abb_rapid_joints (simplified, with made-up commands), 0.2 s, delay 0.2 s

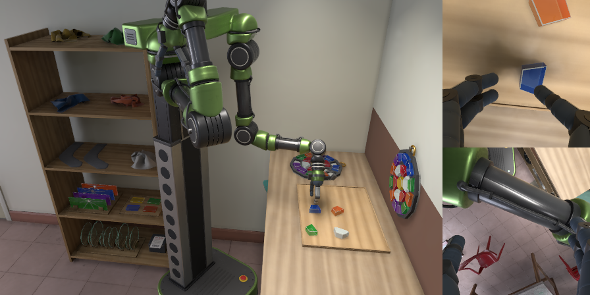R joints 29 79 129 20 115 -14, 232 -345 1566, 0 0 -100, 100 0 0, 126, tips 0 -75 146, 12 74 147, -12 74 147. L joints 19 -3 94 39 -82 101, 460 276 869, 0 1 -100, 53 -85 -1, 44, tips 0 31 145, 12 -30 147, -12 -30 147. Torso joints 763. Base. Camera 981 -1061 1855, -56 69 -46, 78 62 -2
T_ROB_R: MoveAbsJ [29.3,78.6,128.7,20.3,115.0,-14.3], v10, fine, tool0;
T_ROB_R: g_MoveTo 126.1;
T_ROB_R: Set_thumb [0.0,-74.8,145.6];
T_ROB_R: Set_index [11.5,73.6,146.7];
T_ROB_R: Set_middle [-11.5,73.6,146.7];
T_ROB_L: MoveAbsJ [18.6,-3.2,93.7,38.9,-81.9,100.6], v10, fine, tool0;
T_ROB_L: g_MoveTo 44.0;
T_ROB_L: Set_thumb [0.0,31.1,145.0];
T_ROB_L: Set_index [11.5,-30.2,146.6];
T_ROB_L: Set_middle [-11.5,-29.8,146.6];
Set_torso [762.8];
Set_base [0.0,0.0,0.0];

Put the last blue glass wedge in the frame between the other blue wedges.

T_ROB_R: MoveAbsJ [29.3,78.6,128.7,20.3,114.9,-14.4], v10, fine, tool0;
T_ROB_L: MoveAbsJ [15.2,-2.3,91.8,39.3,-80.2,101.0], v80, fine, tool0;
T_ROB_L: g_MoveTo 44.2;
T_ROB_L: Set_thumb [0.0,31.4,144.9];
T_ROB_L: Set_index [11.5,-30.0,146.5];
T_ROB_L: Set_middle [-11.5,-30.7,147.3];
